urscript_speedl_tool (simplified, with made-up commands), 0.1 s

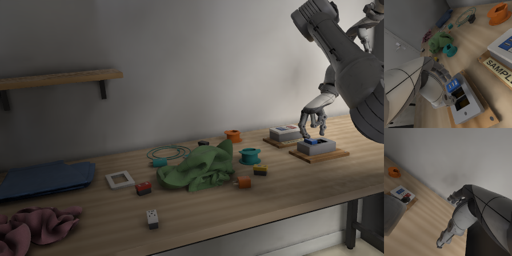R 630 84 1247, 0 100 0, -36 0 93, 104, tips 9 -10 133, 25 112 135, 7 113 135, -11 113 131. L 426 345 1108, 3 99 -11, 95 0 32, 49, tips 13 -19 134, 25 -84 136, 7 -83 135, -11 -43 70. Base. Camera 427, -2 25 97, 100 7 0

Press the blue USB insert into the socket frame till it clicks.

right: speedl(in_tool([0.000, 0.000, 0.000, 0.00, 0.00, 0.00]), a=5)
right: rq_move(0)
right: set_thumb([0.000, 0.000, 0.000])
right: set_index([0.000, 0.000, 0.000])
right: set_middle([0.000, 0.000, 0.000])
right: set_ring([0.000, 0.000, 0.000])
left: speedl(in_tool([0.010, 0.063, 0.020, -0.07, 0.29, 0.02]), a=5)
left: rq_move(134)
left: set_thumb([0.000, 0.000, 0.000])
left: set_index([0.000, 0.000, 0.000])
left: set_middle([0.000, 0.000, 0.000])
left: set_ring([0.000, 0.000, 0.000])
set_base([0.000, 0.000, 0.00])
